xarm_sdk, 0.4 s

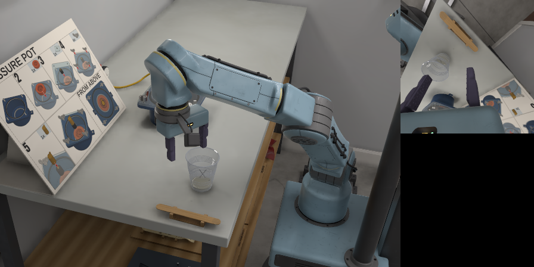R 396 421 159, -3 3 -100, 57 82 1, 72. Camera 132 1173 732, 22 -81 -55, -96 -29 3
arm.set_servo_cartesian([396.4, 420.8, 159.0, 179.7, -2.3, 145.0])
arm.set_gripper_position(845)

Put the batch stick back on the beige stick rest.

arm.set_servo_cartesian([394.2, 419.0, 163.3, 179.8, -1.4, 142.0])
arm.set_gripper_position(846)
